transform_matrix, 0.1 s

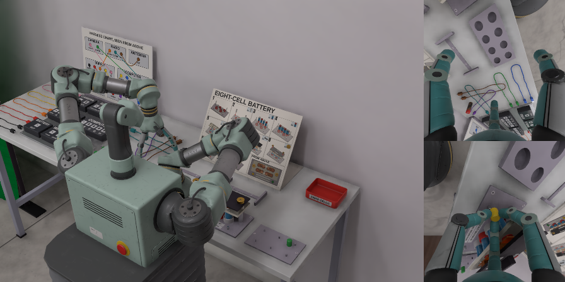R 386 89 49, 38 0 -93, 93 0 38, 14, tips 0 -14 146, 15 9 146, -12 8 147. L 434 289 190, 0 -1 -100, -100 -5 0, 142, tips 0 82 146, 71 -41 147, -71 -41 147. Base. Camera -717 -860 1263, 67 51 -55, 59 -81 -3
right matrix: 0.002 0.926 0.377 0.386 1.000 -0.003 0.000 0.089 0.001 0.377 -0.926 0.049; gripper: 0.014; thumb: 0.000 -0.014 0.146; index: 0.015 0.009 0.146; middle: -0.012 0.008 0.147
left matrix: 0.048 -0.999 0.000 0.434 -0.999 -0.048 -0.007 0.289 0.007 0.000 -1.000 0.190; gripper: 0.142; thumb: 0.000 0.082 0.146; index: 0.071 -0.041 0.147; middle: -0.071 -0.041 0.147
base: 0.000 0.000 0.000

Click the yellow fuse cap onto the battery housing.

right matrix: -0.007 0.939 0.343 0.384 1.000 0.009 -0.005 0.088 -0.008 0.343 -0.939 0.048; gripper: 0.000; thumb: 0.000 -0.012 0.145; index: 0.010 0.006 0.144; middle: -0.007 0.006 0.145
left matrix: 0.048 -0.999 0.000 0.435 -0.999 -0.048 -0.007 0.289 0.007 0.000 -1.000 0.190; thumb: 0.000 0.082 0.147; index: 0.071 -0.041 0.146
